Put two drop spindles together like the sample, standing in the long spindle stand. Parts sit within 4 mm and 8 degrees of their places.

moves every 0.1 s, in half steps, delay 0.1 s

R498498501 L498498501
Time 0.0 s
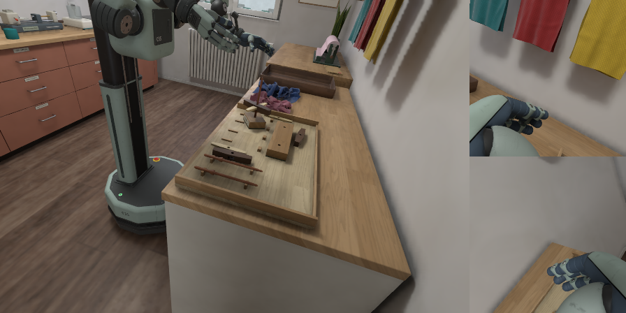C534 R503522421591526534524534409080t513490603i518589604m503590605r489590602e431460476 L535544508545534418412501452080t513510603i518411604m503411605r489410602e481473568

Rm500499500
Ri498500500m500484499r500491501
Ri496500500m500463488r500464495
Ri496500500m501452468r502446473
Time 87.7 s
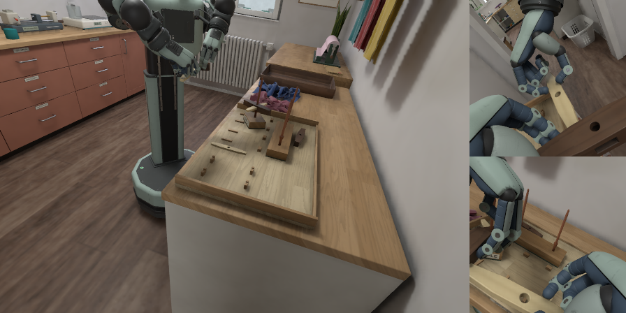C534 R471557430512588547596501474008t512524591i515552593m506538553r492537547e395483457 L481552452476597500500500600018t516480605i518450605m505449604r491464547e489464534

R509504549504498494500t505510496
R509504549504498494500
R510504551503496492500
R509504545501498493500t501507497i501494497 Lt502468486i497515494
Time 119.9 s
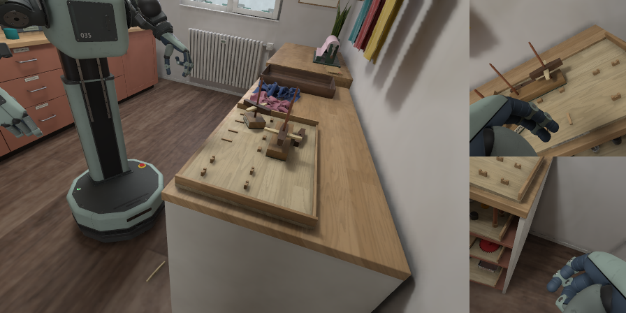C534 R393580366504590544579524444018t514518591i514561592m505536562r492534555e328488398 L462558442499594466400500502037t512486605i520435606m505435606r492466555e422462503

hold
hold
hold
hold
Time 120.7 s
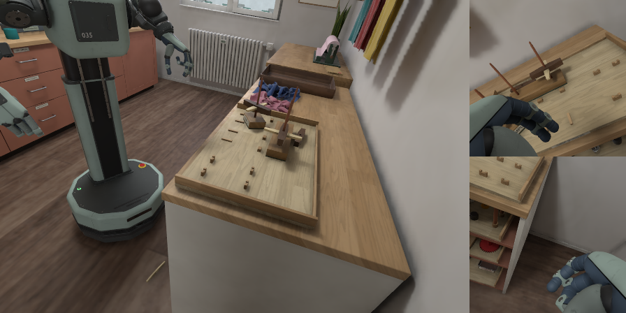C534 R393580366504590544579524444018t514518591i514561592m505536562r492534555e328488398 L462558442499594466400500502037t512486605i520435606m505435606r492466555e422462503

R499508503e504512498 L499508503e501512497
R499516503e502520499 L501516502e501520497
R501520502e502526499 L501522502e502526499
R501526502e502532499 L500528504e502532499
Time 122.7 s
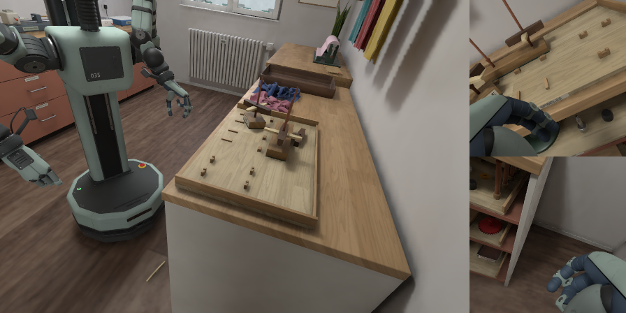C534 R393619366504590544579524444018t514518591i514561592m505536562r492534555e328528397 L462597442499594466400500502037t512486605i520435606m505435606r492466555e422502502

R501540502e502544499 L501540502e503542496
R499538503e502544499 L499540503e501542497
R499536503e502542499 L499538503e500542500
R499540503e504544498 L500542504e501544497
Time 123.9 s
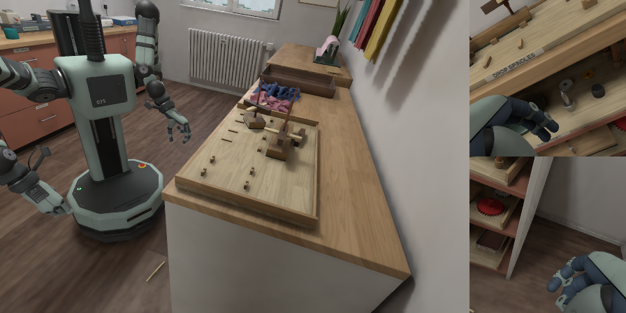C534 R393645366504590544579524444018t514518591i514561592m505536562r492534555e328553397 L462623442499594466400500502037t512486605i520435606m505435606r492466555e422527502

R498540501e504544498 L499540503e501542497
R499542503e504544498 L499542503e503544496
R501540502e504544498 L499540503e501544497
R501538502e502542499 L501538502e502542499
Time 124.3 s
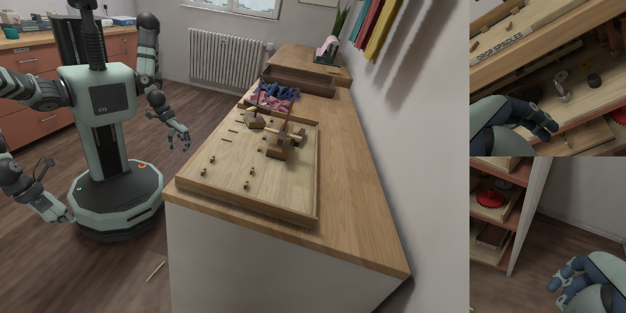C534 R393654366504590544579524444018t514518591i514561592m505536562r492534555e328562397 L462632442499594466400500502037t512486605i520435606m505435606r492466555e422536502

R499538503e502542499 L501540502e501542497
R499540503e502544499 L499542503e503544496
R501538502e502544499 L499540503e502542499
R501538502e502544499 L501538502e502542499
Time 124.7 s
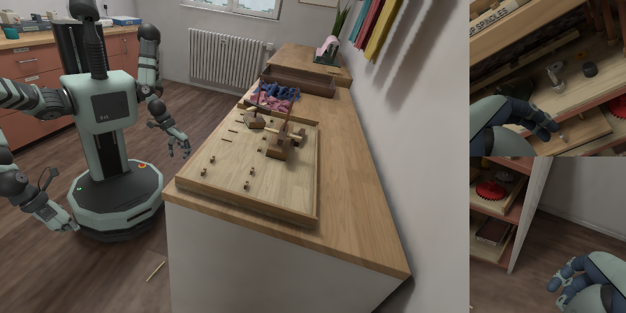C534 R393665366504590544579524444018t514518591i514561592m505536562r492534555e328573397 L461642442499594466400500502037t512486605i520435606m505435606r492466555e422547502

R499540503e502544499 L501540502e501542497
R498538501e502542499 L499540503e501542497
R498536501e502542499 L499538503e500542500
R501532502e501540502 L501532502e499540503
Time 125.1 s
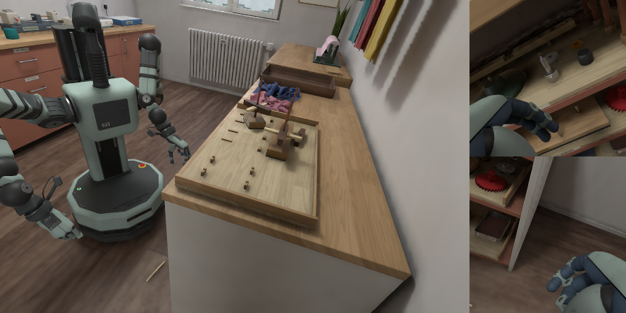C534 R393672366504590544579524444018t514518591i514561592m505536562r492534555e328580397 L462650442499594466400500502037t512486605i520435606m505435606r492466555e422554502

R501526502e499536503 L501526502e498538505
R501520502e501528502 L499520503e499528503
R499512503e502518499 L498514501e502518499
R499506503 L499508503e503510496
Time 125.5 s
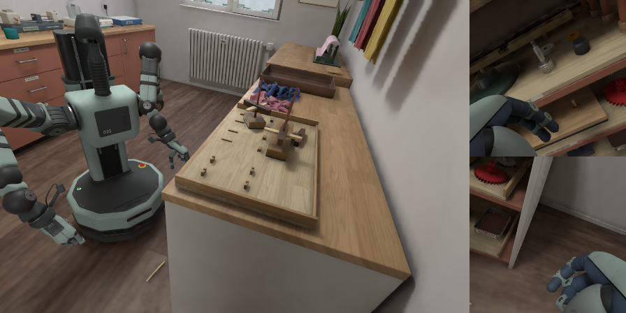C534 R393678366504590544579524444018t514518591i514561592m505536562r492534555e328587398 L462656442499594466400500502037t512486605i520435606m505435606r492466555e422561503

L501504502
hold
hold
hold
R501502502 L499502503
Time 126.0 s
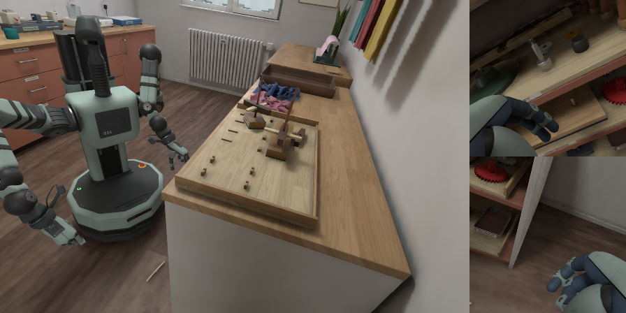C534 R393679366504590544579524444018t514518591i514561592m505536562r492534555e328588398 L462657442499594466400500502037t512486605i520435606m505435606r492466555e422562503

R501508502e504510498 L499508503e501510497
R501516502e502520499 L499518503e501520497
R498526501e502530499 L501528502e501530497
R499534503e502538499 L501536502e501538497
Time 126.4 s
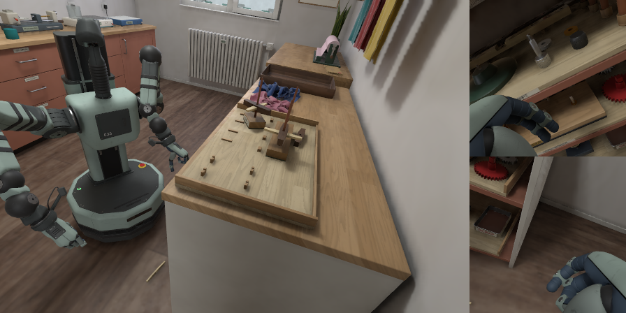C534 R393682366504590544579524444018t514518591i514561592m505536562r492534555e328590398 L462660442499594466400500502037t512486605i520435606m505435606r492466555e422564503

R501542502e504544498 L498544501e502544495
R501550502e504550496 L499550503e504548491
R500548500e503548496 L501548502e503546492
R498542501e501544497 L501542502e502544495
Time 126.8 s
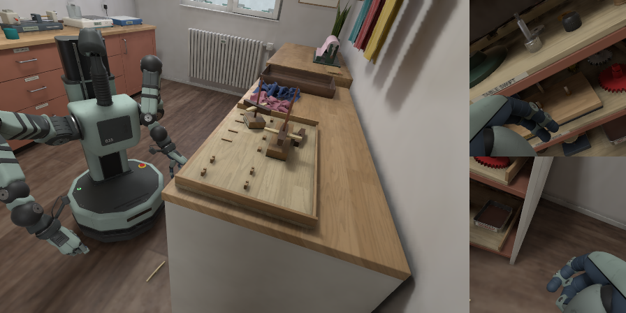C534 R393694366504590544579524444018t514518591i514561592m505536562r492534555e329601397 L462672442499594466400500502037t512486605i520435606m505435606r492466555e422576502

R499538503e502542499 L500538500e501542497
R499540503e502542499 L499540503e501542497
R501538502e502542499 L499540503e502542499
R501538502e502542499 L501540502e502542499
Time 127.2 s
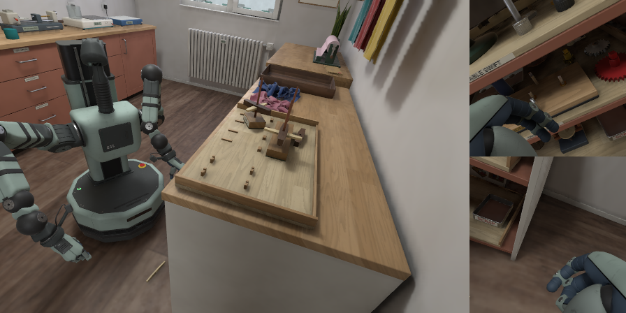C534 R393702366504590544579524444018t514518591i514561592m505536562r492534555e328608397 L462680442499594466400500502037t512486605i520435606m505435606r492466555e422582502

R500540500e502544499 L500540500e501544497
R498540501e502544499 L500538500e500542500
R499540503e502544499 L499540503e502542499
R501540502e502544499 L499542503e503542496
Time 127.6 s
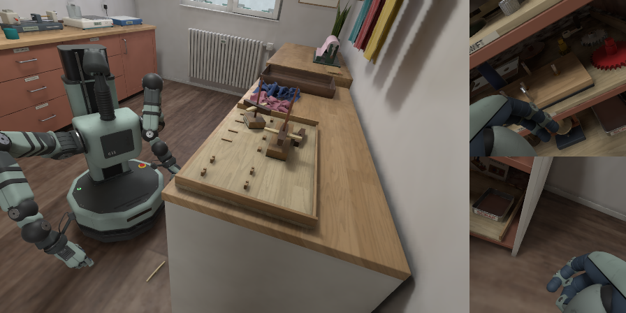C534 R393712366504590544579524444018t514518591i514561592m505536562r492534555e328619397 L462690442499594466400500502037t512486605i520435606m505435606r492466555e422594502

R501538502e502542499 L501540502e501542497
R500538500e502542499 L500538500e499542498
R498538501e502542499 L501538502e501542497
R498540501e502542499 L501540502e501542497
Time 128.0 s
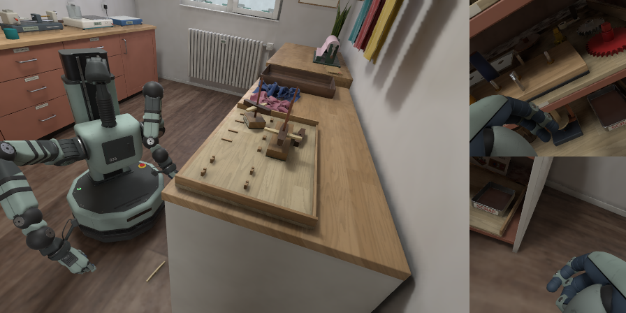C534 R393720366504590544579524444018t514518591i514561592m505536562r492534555e328626397 L462698442499594466400500502037t512486605i520435606m505435606r492466555e422600502

R501538502e502542499 L499538503e502542499
R501538502e502542499 L498540501e502542499
R501538502e502542499 L500540500e501542497
R501538502e502542499 L501540502e501542497
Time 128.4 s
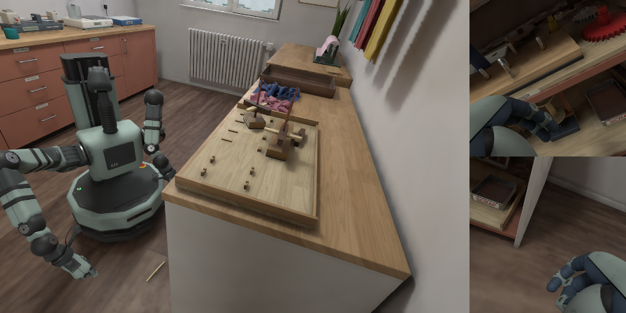C534 R393730366504590544579524444018t514518591i514561592m505536562r492534555e329637397 L462708442499594466400500502037t512486605i520435606m505435606r492466555e422612502

R500538500e502542499 L501538502e502540499
R498534501e500540500 L501534502e501540502
R498526501e497536504 L498526501e497536508
R501516502e499524503 L498516501e498526505
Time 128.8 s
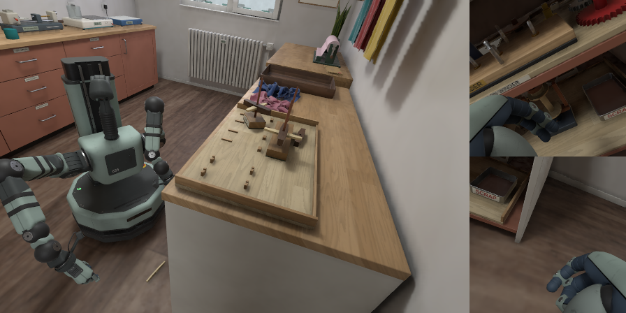C534 R393737366504590544579524444018t514518591i514561592m505536562r492534555e328644397 L462715442499594466400500502037t512486605i520435606m505435606r492466555e422618502

L501508502e500512500
L501502502e503502496
hold
hold
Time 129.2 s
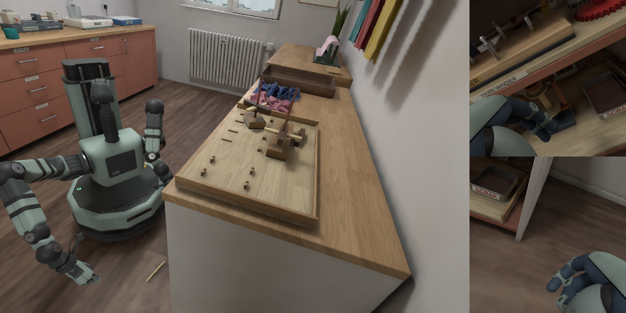C534 R393738366504590544579524444018t514518591i514561592m505536562r492534555e328646398 L462716442499594466400500502037t512486605i520435606m505435606r492466555e422621503

hold
R509516513497500499500
R520534530496498497500t500499500i500501500
R531550545494496496500
R539560552491496496500i499501500
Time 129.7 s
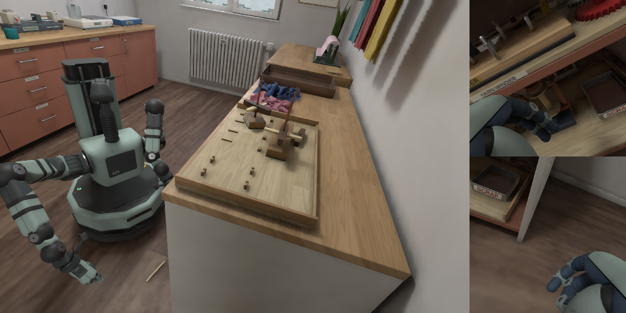C534 R395742369505590543580523444018t514518591i514561592m505536562r492534555e330648397 L462716442499594466400500502037t512486605i520435606m505435606r492466555e422621503

R544566556491496496500t500499500
R543568559491496496500
R543566559491496496500
R543566559493496495500
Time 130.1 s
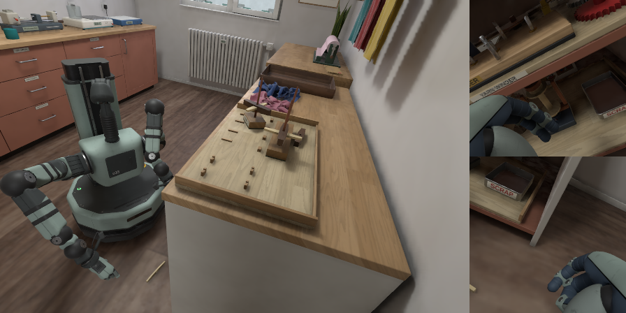C534 R405756380506592538582517446020t514517591i514562592m505536562r492534555e339653394 L462716442499594466400500502037t512486605i520435606m505435606r492466555e422621503

R545566558493496495500
R545568558491496496500
R542566557491496496500
R542566557491496496500
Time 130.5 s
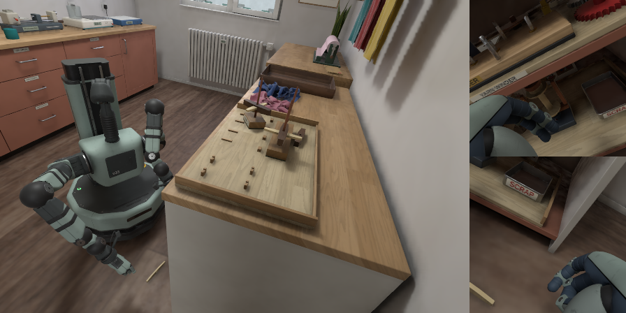C534 R414771393508594532584511447020t514516591i514562592m505536562r492534555e352663392 L462716442499594466400500502037t512486605i520435606m505435606r492466555e422621503

R544566556491496496500
R544566556493496495500
R543566559493496495500
R542564557491496496500
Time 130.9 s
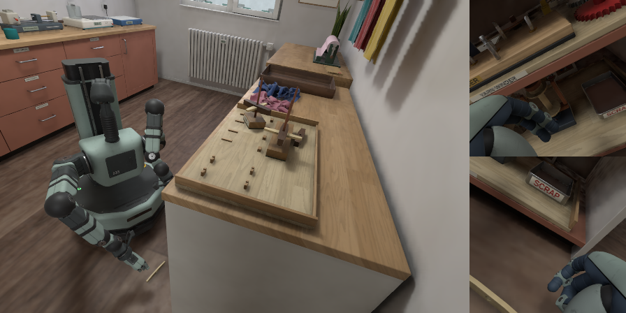C534 R424786404509596527586505450020t514516591i514562592m505536562r492534555e366676395 L462716442499594466400500502037t512486605i520435606m505435606r492466555e422621503

R534554546491496496500
R526540534
R513520518496498497500
hold
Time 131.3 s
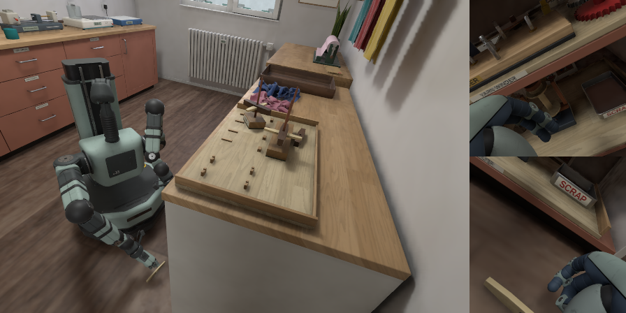C534 R432798414511597522587501452020t514516591i514562592m505536562r492534555e376688400 L462716442499594466400500502037t512486605i520435606m505435606r492466555e422621503

R500500500500500500500
hold
R500498500
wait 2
R499498498
R500498496
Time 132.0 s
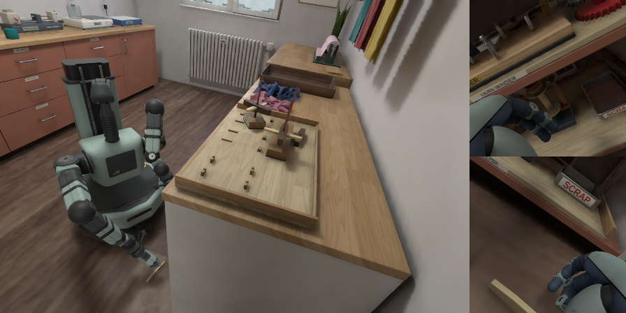C534 R432799415512597521588500452020t514516591i514562592m505536562r492534555e377689401 L462716442499594466400500502037t512486605i520435606m505435606r492466555e422621503

Re493506495
hold
hold
hold
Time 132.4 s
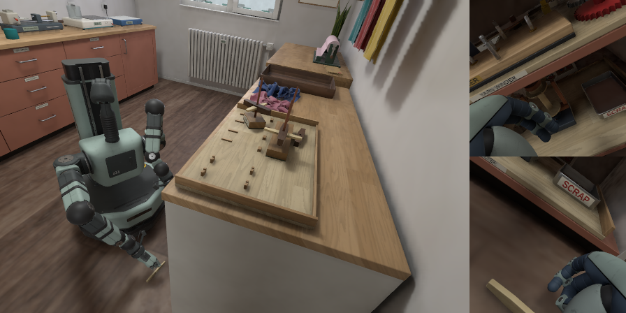C534 R432799414512597521588500452020t514516591i514562592m505536562r492534555e376690400 L462716442499594466400500502037t512486605i520435606m505435606r492466555e422621503

R501512497496500506500
R504526494495500513500
R505538493495498521500
R504544491494498523500
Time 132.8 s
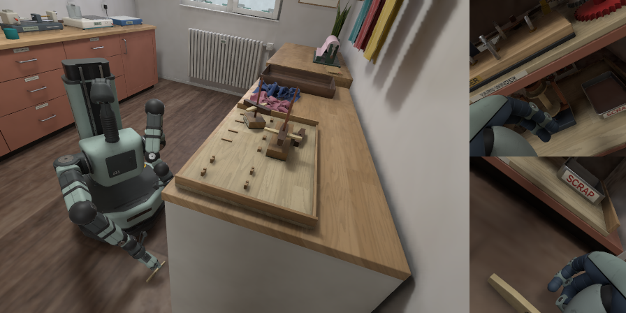C534 R433803413505598520588505452020t514516591i514562592m505536562r492534555e379692403 L462716442499594466400500502037t512486605i520435606m505435606r492466555e422621503

R504540494495500518500
R501530497
R498520501
R493514504
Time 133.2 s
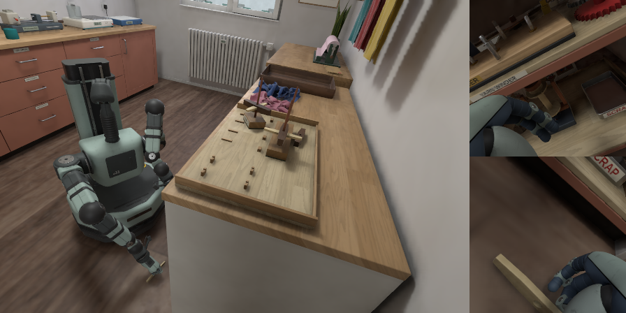C534 R433810412494598518587513452020t514516591i514562592m505536562r492534555e382697406 L462716442499594466400500502037t512486605i520435606m505435606r492466555e422621503

R489506505
R487502506
R486498507
R486494507
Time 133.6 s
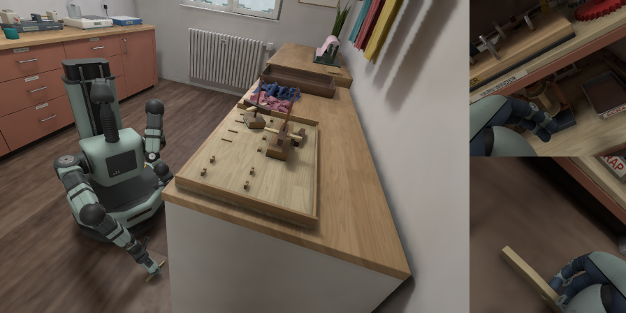C534 R431812413495598517587513452020t514516591i514562592m505536562r492534555e382698406 L462716442499594466400500502037t512486605i520435606m505435606r492466555e422621503

R490476503502500499500
R491462496504500496500t500501500i500499500
R491468482513502487500
R490484471522504480500
